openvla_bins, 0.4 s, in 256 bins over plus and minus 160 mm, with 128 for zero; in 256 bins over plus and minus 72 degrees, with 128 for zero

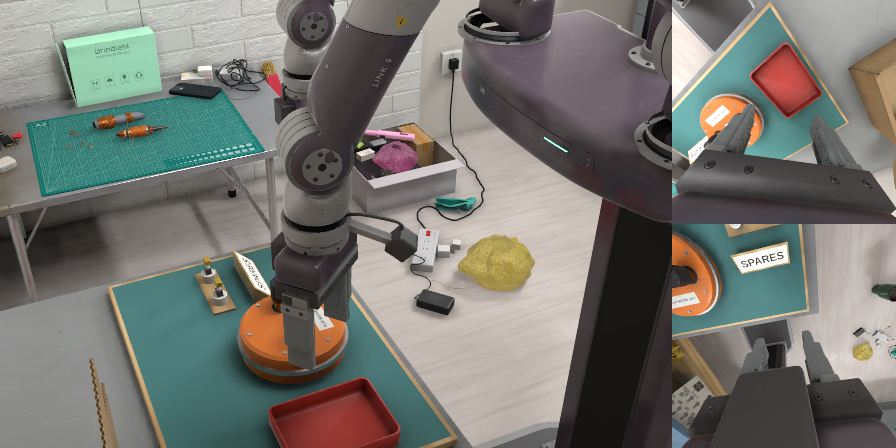R -34 -77 1177, 2 83 55, -39 -50 77, 48. L -18 116 895, 1 83 55, -43 50 -75, 74. Base. Camera 755, -1 -83 -56

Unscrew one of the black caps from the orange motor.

88 121 157 128 128 127 70 119 112 155 129 193 171 166 128 128 128
